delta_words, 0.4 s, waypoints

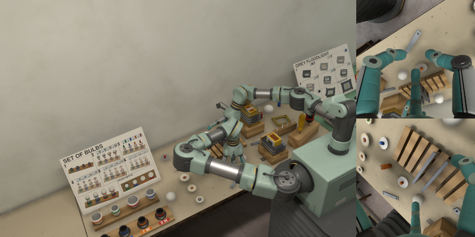R 107 1218 1340, -44 87 -23, 78 49 38, 142, tips 0 -112 126, 62 35 146, -61 35 146. L 123 1195 1077, 0 100 0, -90 0 -45, 38, tips 0 27 147, 23 -14 147, -23 -13 147. Base. Camera 1344, -7 63 77, 99 12 0

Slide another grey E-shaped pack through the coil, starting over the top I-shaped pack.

R left 3 down 46 tipleft 1t500500501i500500500m500500500 L right 3 away 1 tipaway 0 open 1t500500500i500500500m500500500 B500500500
